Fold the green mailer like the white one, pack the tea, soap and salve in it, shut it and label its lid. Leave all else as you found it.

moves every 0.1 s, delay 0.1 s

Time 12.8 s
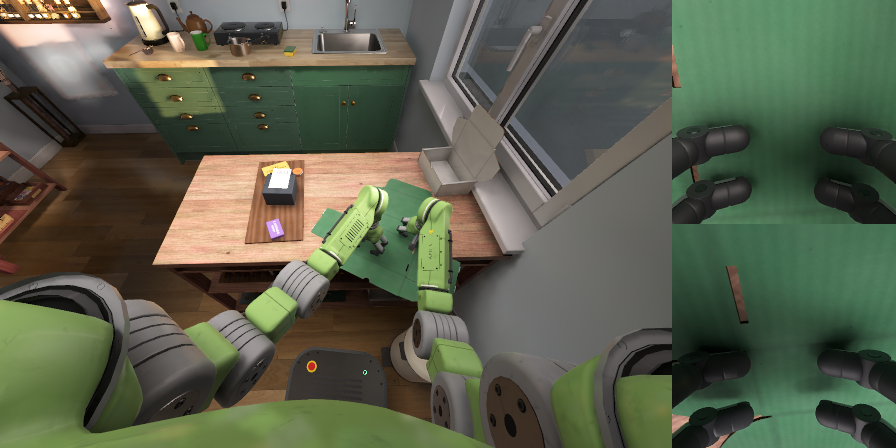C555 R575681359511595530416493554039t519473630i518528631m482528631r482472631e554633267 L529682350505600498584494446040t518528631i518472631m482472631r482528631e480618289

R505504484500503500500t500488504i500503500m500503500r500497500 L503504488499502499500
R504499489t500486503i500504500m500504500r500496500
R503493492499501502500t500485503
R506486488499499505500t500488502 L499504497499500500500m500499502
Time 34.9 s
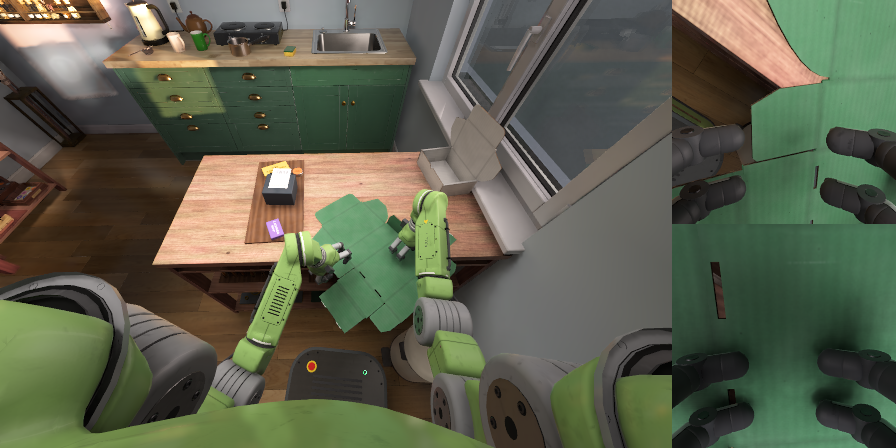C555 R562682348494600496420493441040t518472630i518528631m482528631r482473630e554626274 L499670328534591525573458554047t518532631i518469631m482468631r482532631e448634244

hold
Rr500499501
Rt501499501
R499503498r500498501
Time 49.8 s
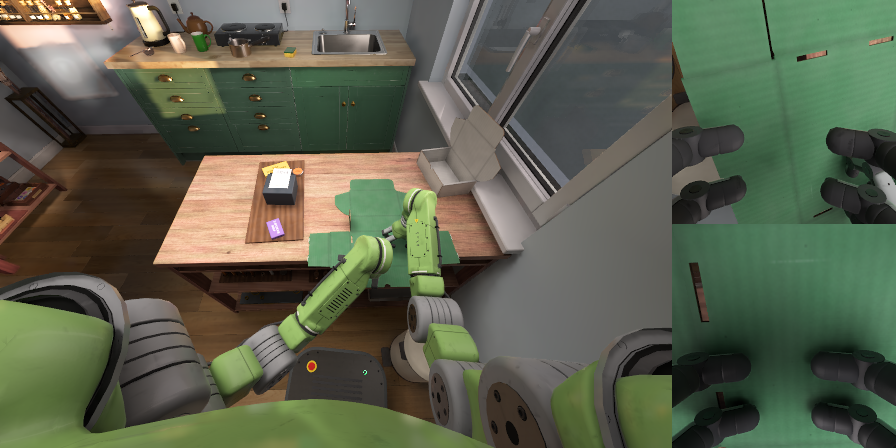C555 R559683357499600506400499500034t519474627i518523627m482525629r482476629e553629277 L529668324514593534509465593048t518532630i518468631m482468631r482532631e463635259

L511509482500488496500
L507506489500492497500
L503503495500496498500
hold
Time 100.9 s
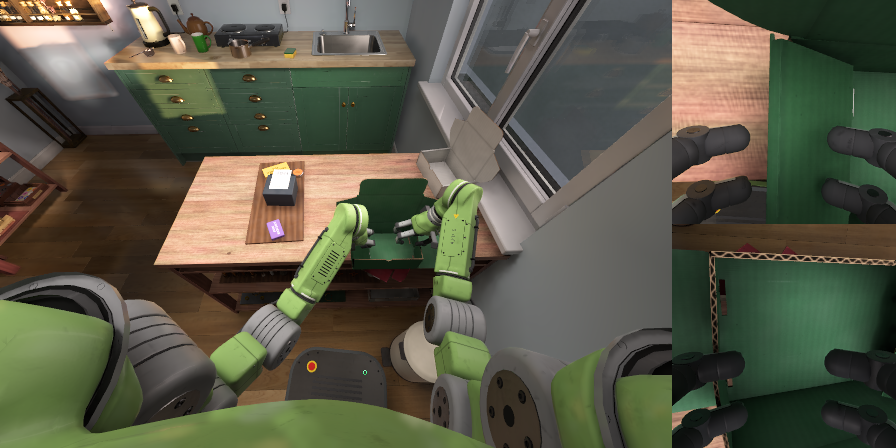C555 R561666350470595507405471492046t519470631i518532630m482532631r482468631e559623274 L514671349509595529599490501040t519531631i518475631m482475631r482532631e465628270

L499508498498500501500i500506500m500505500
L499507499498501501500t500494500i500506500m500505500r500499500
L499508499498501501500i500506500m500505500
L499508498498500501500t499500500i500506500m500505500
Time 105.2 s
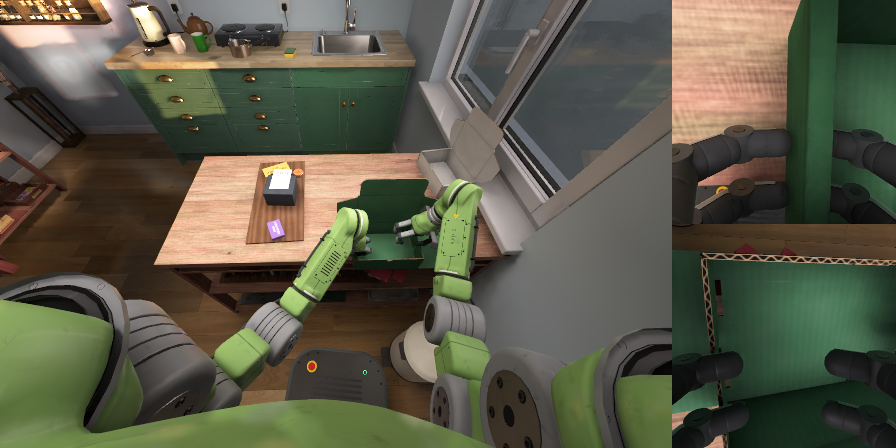C555 R562666350470595507405471492047t518469631i518532630m482532631r482469631e559623274 L514679347507597521600493501011t519524629i518496627m482496627r482522628e466629271

Lt500500501i500486503m500485503r500504502
Lt500497501i500480503m500480503
R499512496t500498502r500492503 L501500501t500496501i500486502m500487502r500500501
Lt500497501i500494501m500495501r500498501
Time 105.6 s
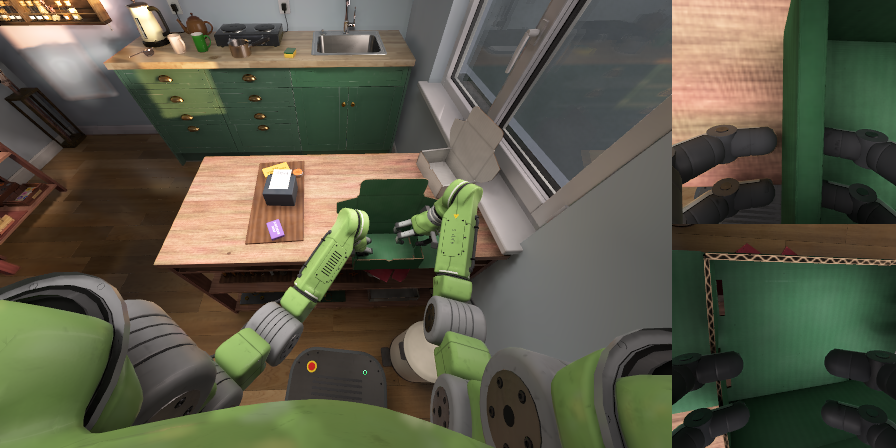C555 R561666350470595507405471492047t518469631i518532630m482532631r482469631e559623273 L514680347507598521600493500026t519523630i518481630m482480630r482526630e466629271

Li500500501m500500501r500496501
Rr500492503 Lr500496501
Lr500496500
Lr500498500
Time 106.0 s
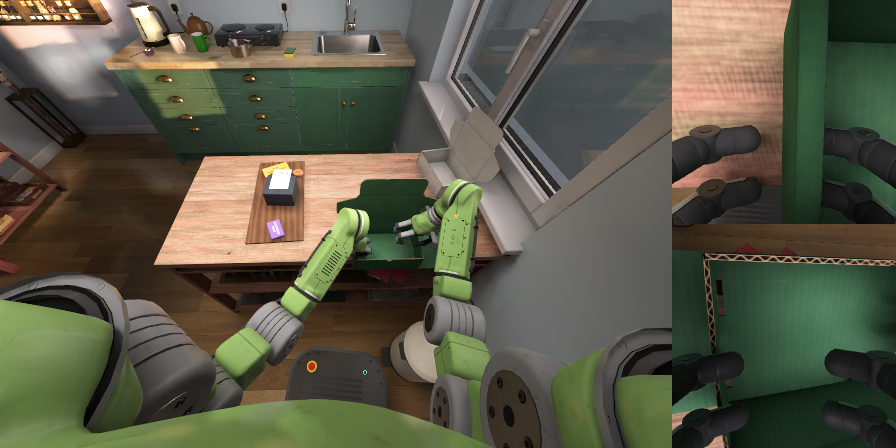C555 R561666350470595507405471492047t518469631i518532630m482532631r482468630e559623273 L514680347507598521600493500027t519521631i518479631m482478631r482523631e466629272

Rt501497502 L501498501
L501496501500500502500
L502494501500500503500
Rr500492504 L502491501500500503500
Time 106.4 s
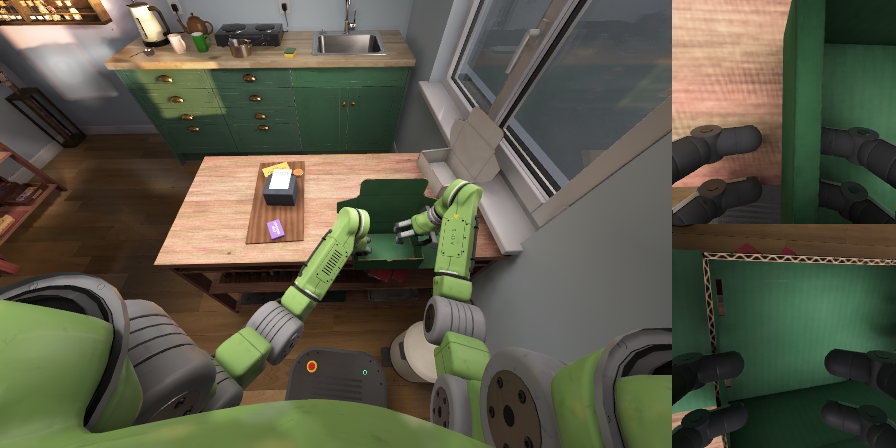C555 R561666350470595507405471492047t519469631i518532630m482532631r482468630e559623273 L514678347504598521600495501026t519521631i518479631m482479631r482521630e467628272

L502486500499500502500
L502481500498500501500
L504474500496500498500
L507469499494500495500
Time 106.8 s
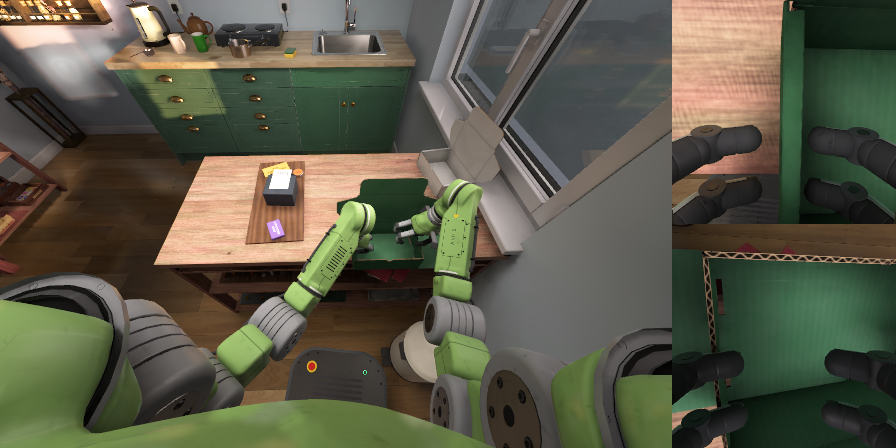C555 R561666350470595507405471492047t519469631i518532630m482532631r482468630e559623273 L515672347503598519600497501026t519521631i518479631m482479631r482521630e469625275

L512473498492501493500
L516482497492501492500
Rr500492505 L516491497493501492500
L513497498495501494500
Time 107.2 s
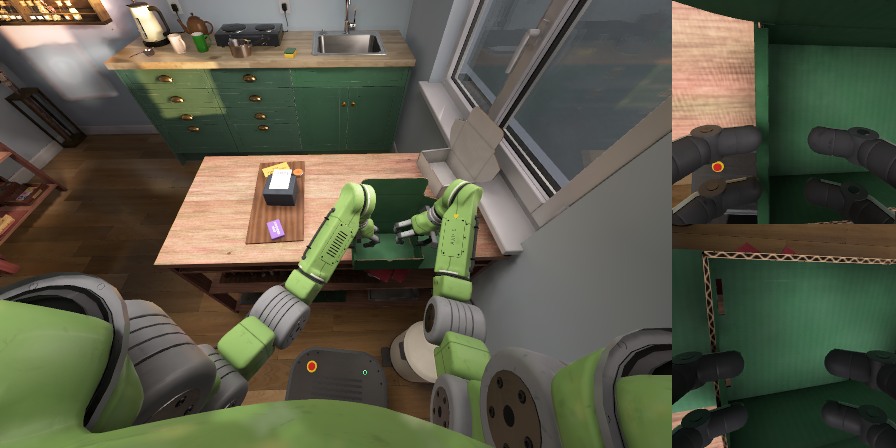C555 R561666350470595507405471492047t519469631i518532630m482532631r482468630e559623273 L521662346514599509599486500026t519521631i518479631m482479631r482521630e471621279

L507500499
hold
hold
hold
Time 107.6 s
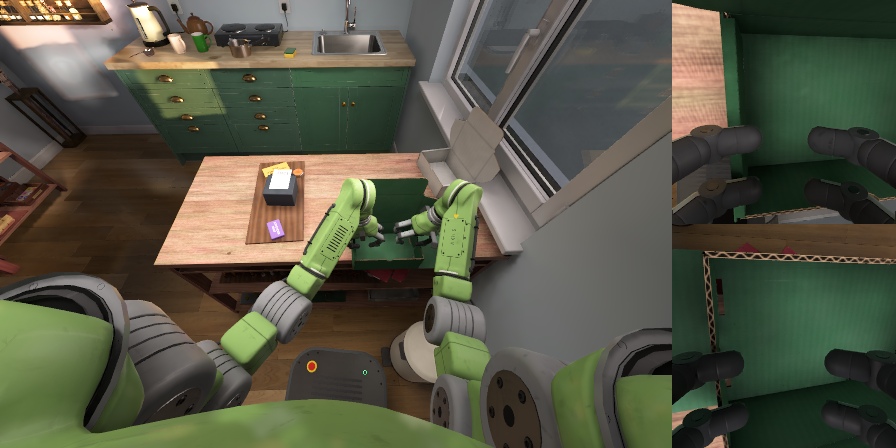C555 R561666350470595508405471492047t519469631i518532630m482532631r482469631e559623273 L523661345518598506598482500026t519521631i518479631m482479631r482521630e471621280

hold
Rt500497502
Rr500491505 L500501500
hold
Rt500497501r500491504
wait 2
Rr500490504
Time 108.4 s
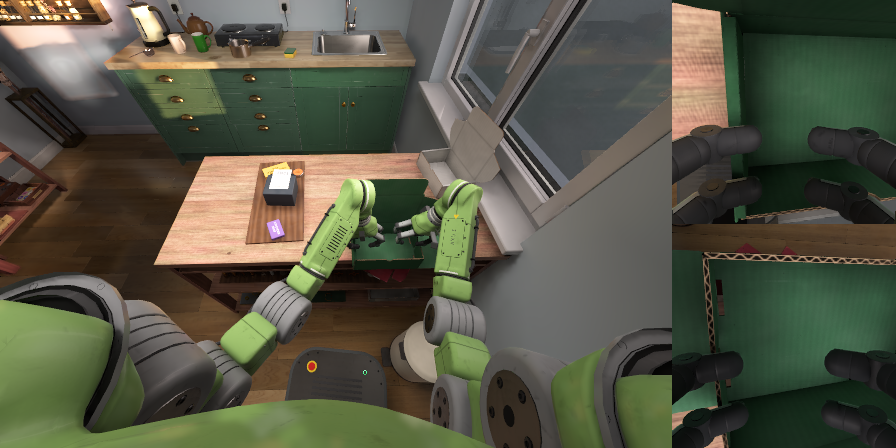C555 R561666350470595508405471492048t518468630i518532630m482532631r482468631e559623273 L523662345517598506598482500026t519521631i518479631m482479631r482521630e471621280

L501502500
Rt500498502 L501504500500499500500
L500508499
L500511499
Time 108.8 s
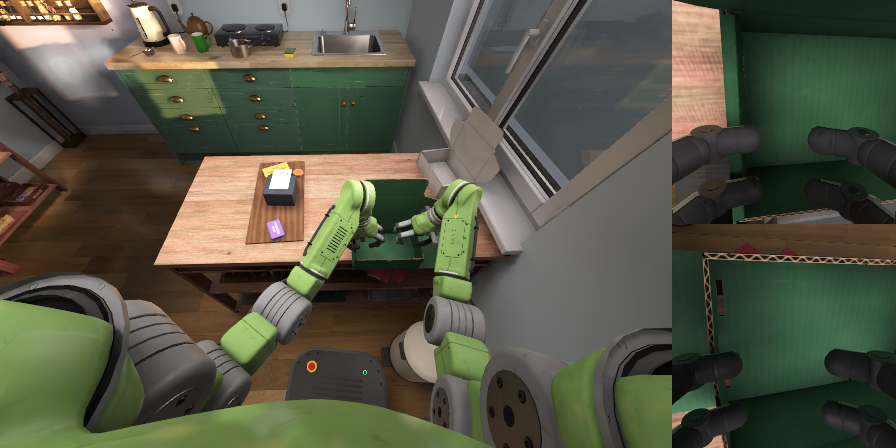C555 R561666350470595508405471492047t518469630i518532630m482532631r482468631e559623273 L523663345518598506598482501026t519521631i518479631m482479631r482521630e471622280

Rt500498502 L500513499
L500513500
Rt500499502 L500515500
Rr500493503 L501516500m500498504
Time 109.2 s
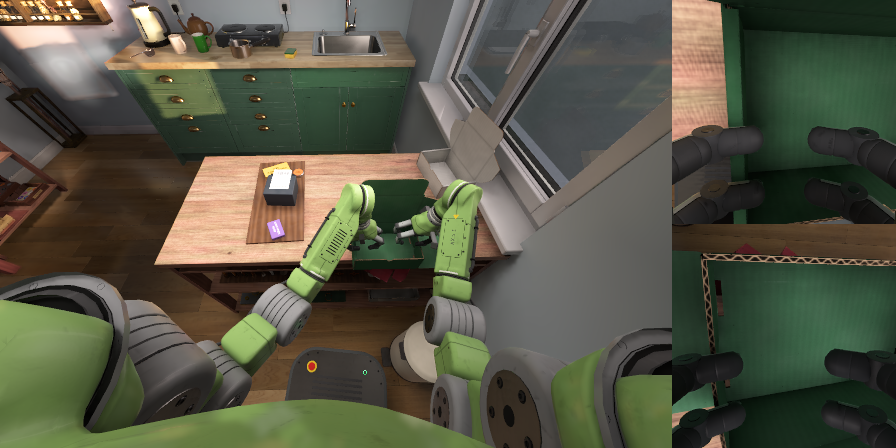C555 R562666350470595508405471492047t518469631i518532630m482532631r482466631e560623274 L523665345517598507598483501025t519521631i518480629m482481627r482521630e471623280

L501515500i500498502m500497506
Rr500494503 Lm500496507
Rr500495503 L501512500499500499500i500497503m500495508
Rt501498502 L501507500
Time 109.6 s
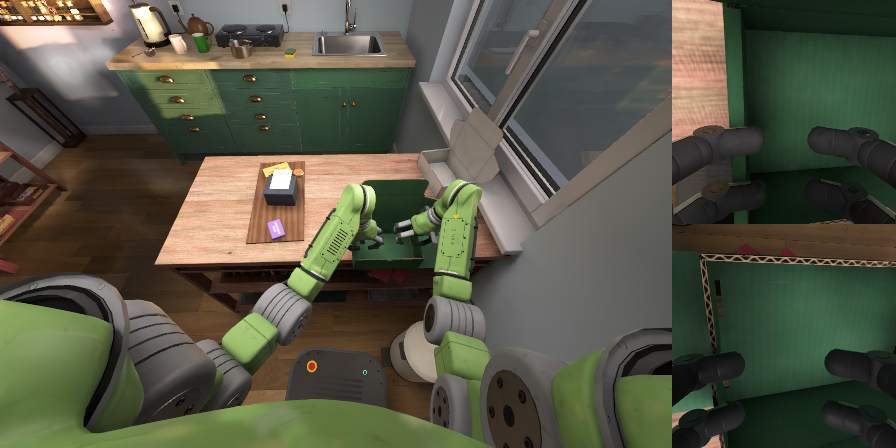C555 R562666351470595508405471492046t518470631i518532630m482532631r482466631e560623274 L523665346516598506599484501024t519521631i518481629m482481627r482521630e472622281

Rr500495503 L501501500499499499500i500497503m500494508
Rr500495503 L501493499499497499500i500497502m500494507
Rt501497502 L500488499500493499500t500498499i500502499m500500501r500498499
Rr500494503 L500487500500488499500t500496499i500507497m500507496r500495498
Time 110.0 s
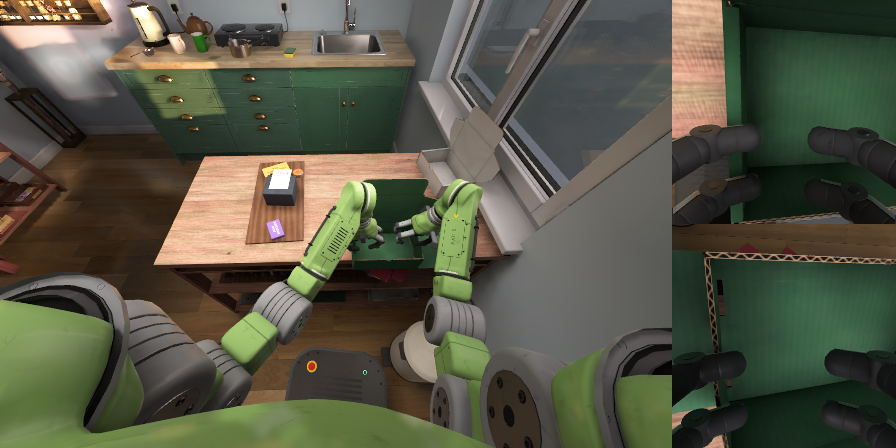C555 R561666350470595507405471492045t519470631i518532630m482532631r482468631e559623273 L523662344516598506598483507027t519521630i518478632m482477634r482521630e471621280

Rt501496502r500494503 L500491499498484500500t500494498i500510496m500510493r500492497
L500494499498483501500t500500501i500501500m500501499r500500501
Rt500495502 L499496500498482501500i500497501r500502502
L500496499498482501500
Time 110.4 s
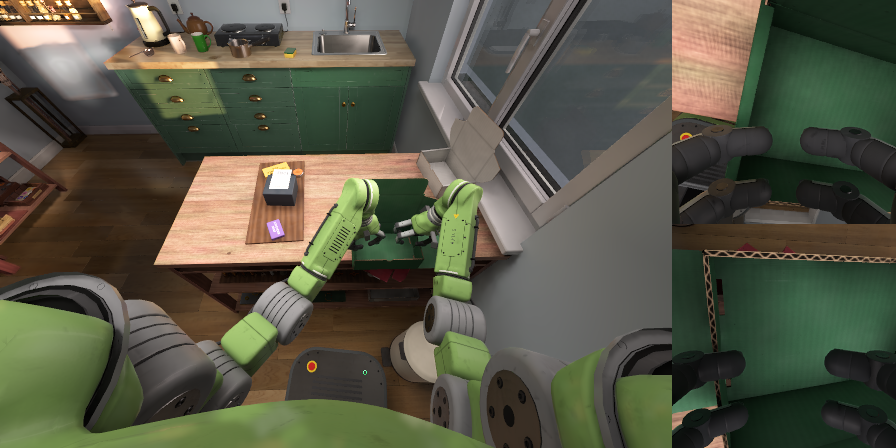C555 R561666350470595507405471492046t519470631i518532630m482532631r482468631e559623273 L523659344514599507594484531019t519518630i518483630m482483630r482518630e472621280

Rt500496502 L500496499498482501500i500498501
L500496499498482501500
L499496500497481501500
Rr500493503 L499496500497482501500
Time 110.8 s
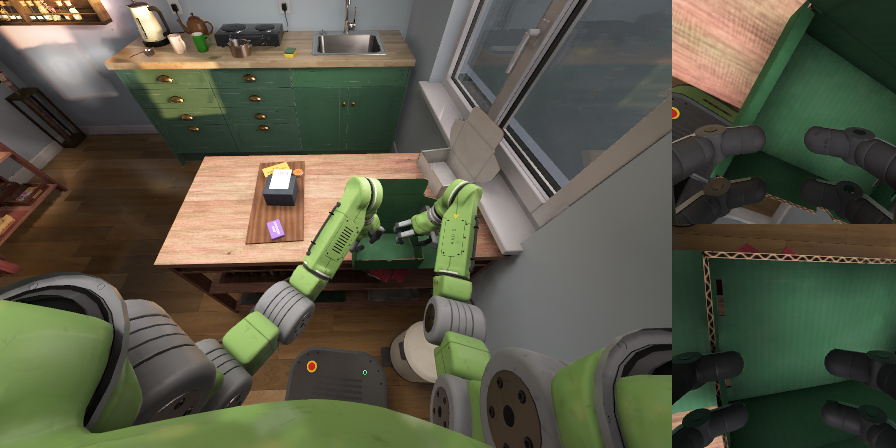C555 R561666350470595507405471492047t519469630i518532630m482532631r482468631e559623274 L522657344511599507582487556022t519519631i518481631m482481631r482519631e473620280

L500498500498482502500
L502500499498482502500
Rt500497502 L504501500498482501500
L505503500498482501500
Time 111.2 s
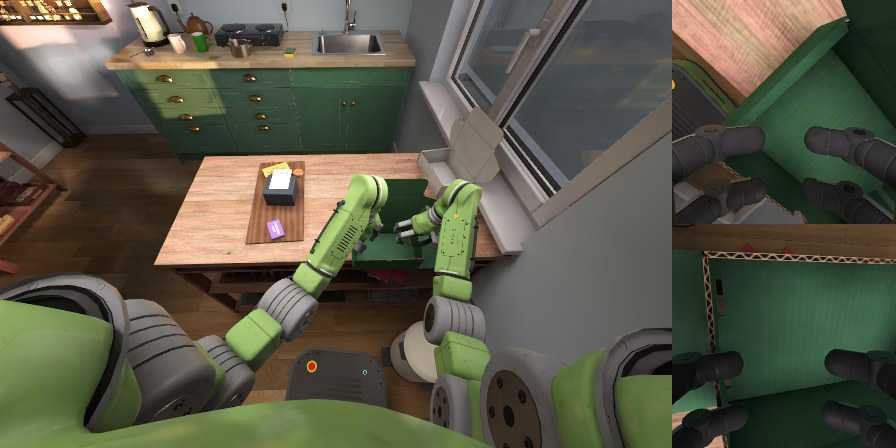C555 R561666350470595507405471492047t519469630i518532630m482532631r482468630e559623274 L523657343507600507564490576022t519519631i518481631m482481631r482519631e475620281

L505505501498482501500
L505506501497482501500
Rr500493504 L506506501497482501500
L506505501498482501500
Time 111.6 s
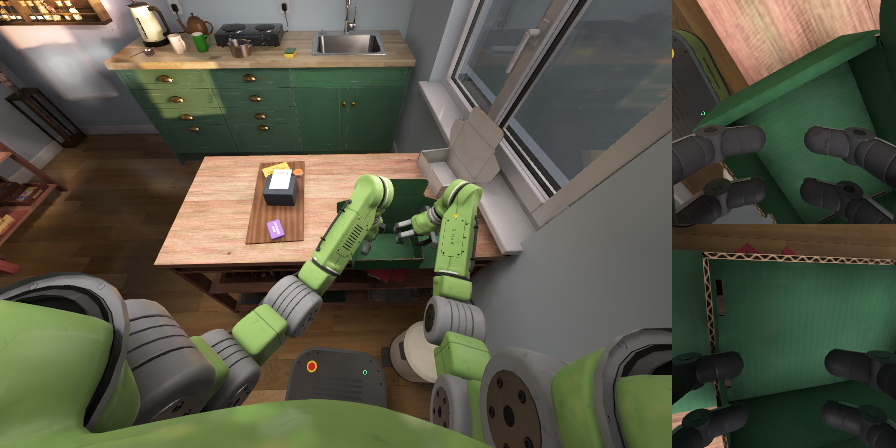C555 R561666350470595507405471492047t518469630i518532630m482532631r482468630e559623273 L525659344504600504542495591022t519519631i518481631m482481631r482519631e477620284

L506505500498482501500
Rt500498502 L506506500498482501500
Rr500492504 L506506502498482501500
L505508502498483501500
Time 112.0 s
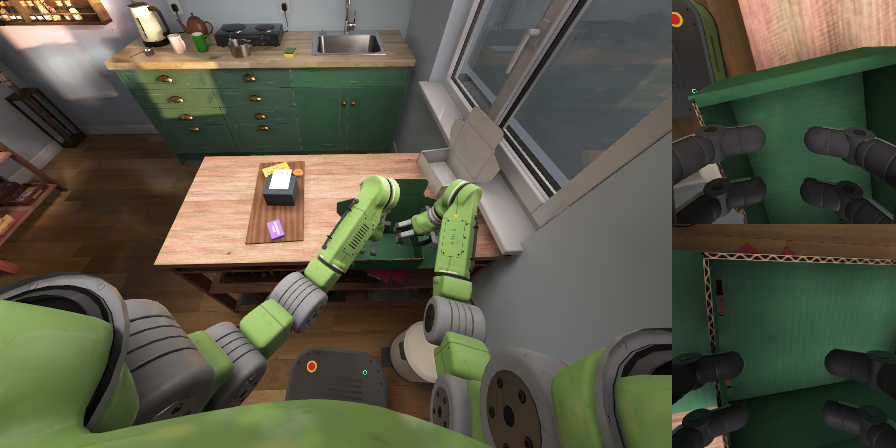C555 R561666350470595507405471492047t518469630i518532630m482532631r482469630e559623273 L527662344501600502516498599022t519519631i518481631m482481631r482519631e480620286

L504514503499486501500
L503524506499489500500
L502532508499493500500
L501538510
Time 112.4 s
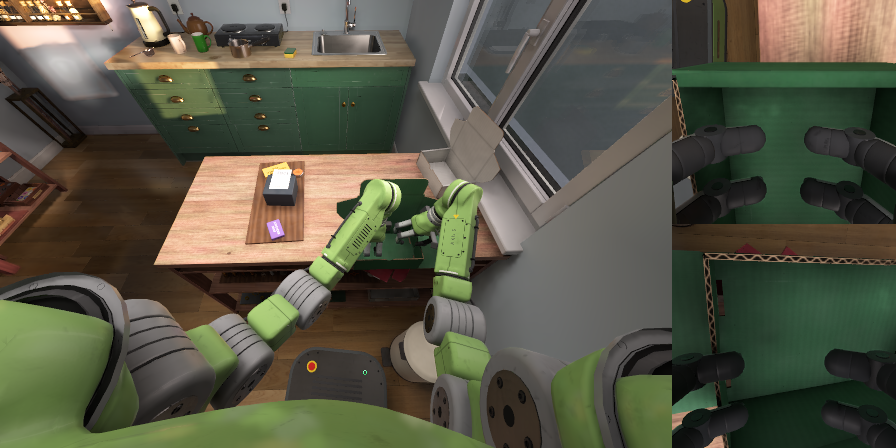C555 R561666350470595507405471492047t518469630i518532630m482532631r482468630e559623273 L529673347500600500498500600022t519519631i518481631m482481631r482519631e481623288

L500536509
L500529506
L500521503
L500516501
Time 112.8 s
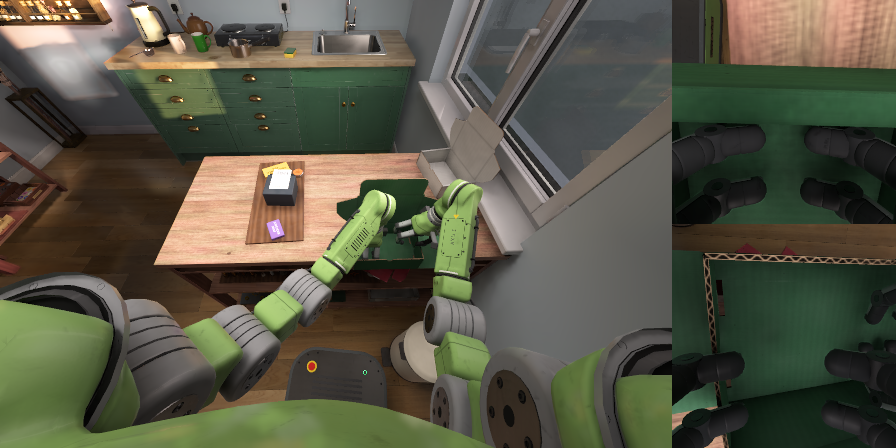C555 R561666350470595507405471492047t518469630i518532630m482532631r482468630e559623273 L529684349500600500498500600022t519519631i518481630m482481630r482519630e482625289

R498511496t501497502r500491504 L499512500
R496510496 L499511499
R496509497 L499511499
R496508497r500494503 L499511499
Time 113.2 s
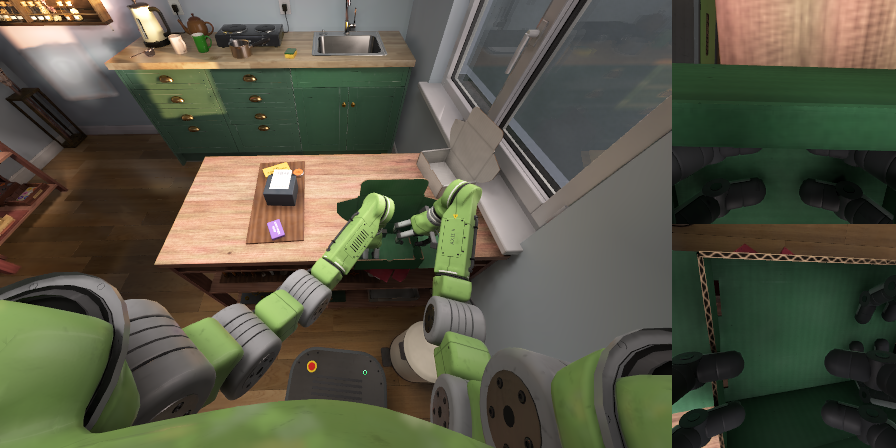C555 R561666350470595507405470492047t519469631i518532630m482532631r482466632e559623274 L529685350501600501498499600022t519519630i518481629m482481630r482518630e482625289

R497504497r500495503 Li500500502
R498497497 Lm500500502r500502502
R505489497t500498501r500498501 Lt500501502
R514481497498501503500r500503499 Li500500503
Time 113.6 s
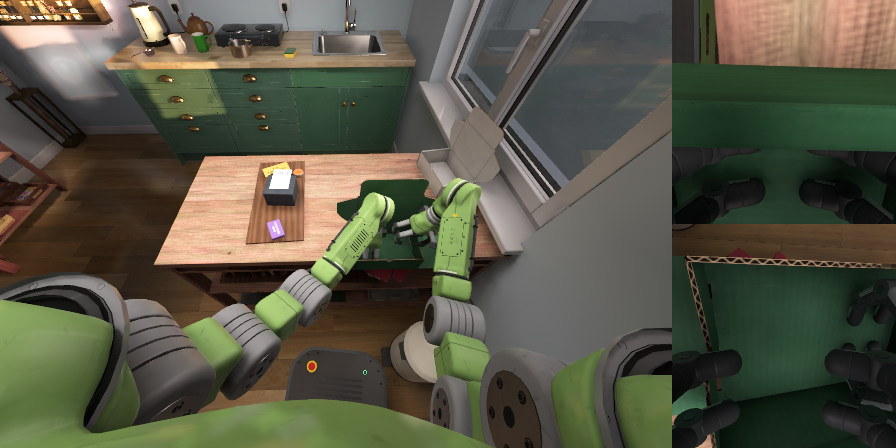C555 R561662349468594506406468493049t519467632i518532630m482532631r482462634e559622274 L529684349501600501498499600022t519518629i518480629m482481629r482518630e481625289

R525479496498501503500t499501499r500506497 Lr500503502
R536485494498501504500 Lt500502503m500500503
R543491493497501504500t500501499r500504498 Lr500504503
R547494492496501503500
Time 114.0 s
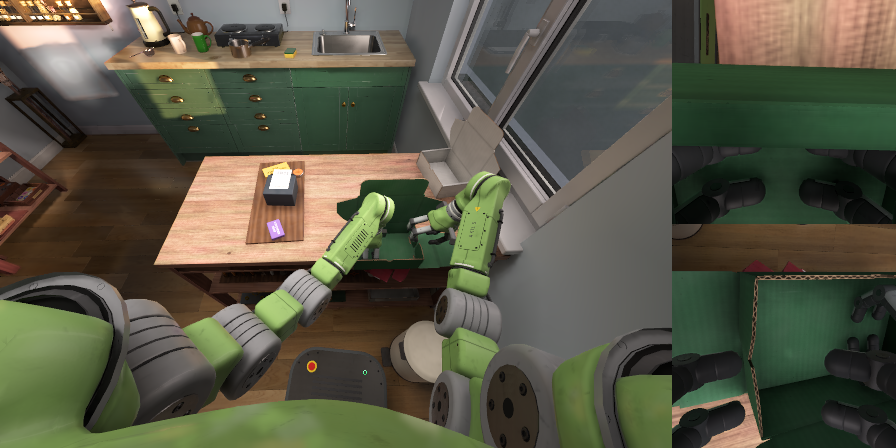C555 R577656346463593503407463495048t518468631i518532630m482532631r482467631e566615276 L529684350501600501498499600021t519518630i518481630m482481630r482518630e481625289

R547497492496501503500 Lt499502503i500501504
R545502490497501503500
R541510488498501502500 Lt499503503
R536520486 Li500500503r500504502
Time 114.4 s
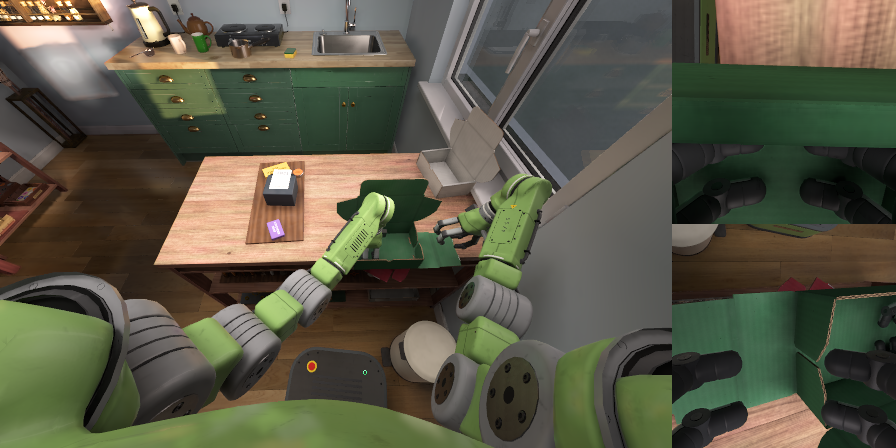C555 R595658340459591500409459498048t519468631i518532630m482532631r482468631e576609279 L529684349500600501498499600021t518518630i518481630m482481630r482518631e481625289

R532527485e513506495 Le499504499
R529530484 Lm500499503
R523527486 Lt500503503
R517520490
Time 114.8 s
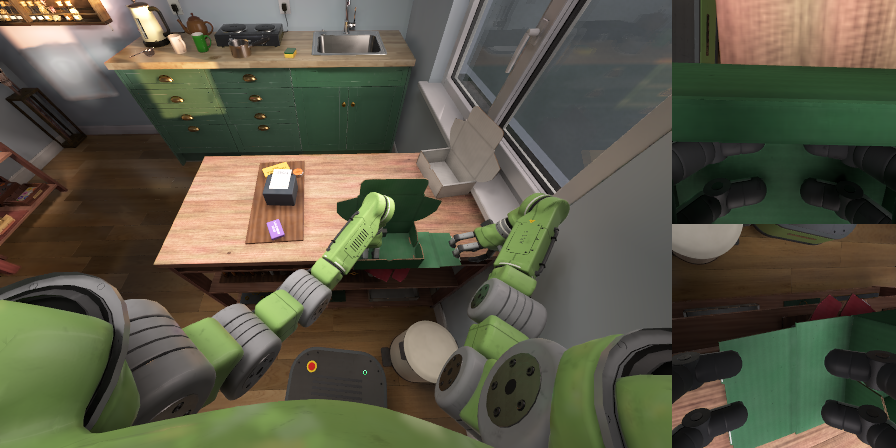C555 R605668334458591500409458498048t519468631i518532630m482532631r482468631e581612277 L529684350500600501498499600021t518518630i518481630m482482630r482519631e481625289

R510511495 Lr500504502
R504505499 Li500499503
R500501501 Lt501504502m500498502
hold
